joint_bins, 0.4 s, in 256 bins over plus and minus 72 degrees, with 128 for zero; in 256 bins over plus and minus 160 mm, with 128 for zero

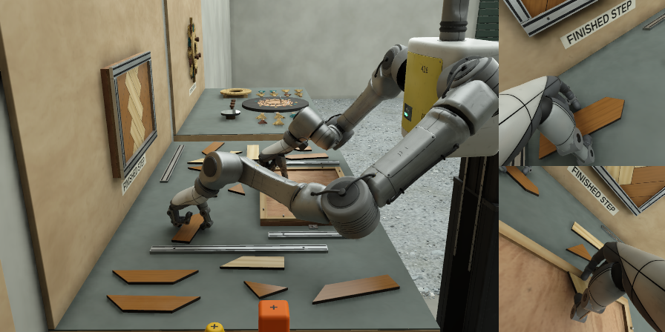R joints 20 42 -50 135 4 -105 72, 492 -227 30, -1 -11 -99, 97 -23 1, 16, tips 16 28 122, 18 71 124, 7 48 68, -11 47 60. L joints 49 25 -52 82 36 -59 47, 742 26 6, -5 -20 -98, -96 28 0, 33, tips 14 -17 124, 17 -85 125, 7 -47 80, -11 -43 71. Torso joints 746. Base. Camera 651 1210 579, -6 -94 -32, -100 7 -2

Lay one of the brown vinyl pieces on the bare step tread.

128 128 128 127 128 129 128 2 128 128 128 128 128 128 128 128 128 128 128 128 128 128 128 127 128 128 128 81 128 128 128 128 128 128 128 128 128 128 128 128 128 128 128 128
